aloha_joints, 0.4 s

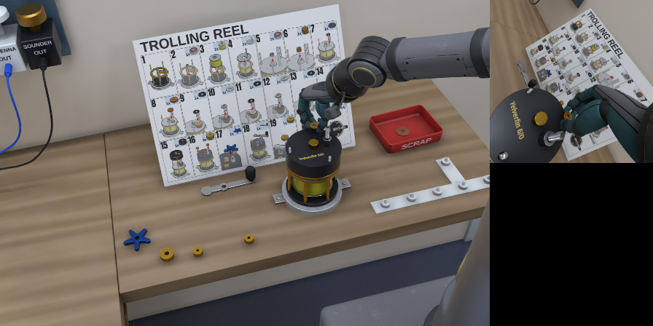R joints 55 50 73 109 -69 31 23, 532 74 960, -1 -1 -100, 89 46 -1, 10, tips 12 28 104, 20 52 105, 5 50 104. Torso joints 578. Base. Camera -220 350 1658, 70 -13 -70, -23 -97 -6
[0.957, 0.871, 1.280, 1.901, -1.200, 0.534, 0.400, 0.13, 0.012, 0.028, 0.104, 0.020, 0.052, 0.105, 0.005, 0.050, 0.104, 0.578, 0.000, 0.000, 0.000]

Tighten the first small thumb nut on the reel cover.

[0.531, 0.576, 0.938, 1.915, -1.405, 0.773, 1.605, 0.00, 0.014, 0.043, 0.099, 0.019, 0.045, 0.102, 0.005, 0.046, 0.102, 0.578, 0.000, 0.000, 0.000]
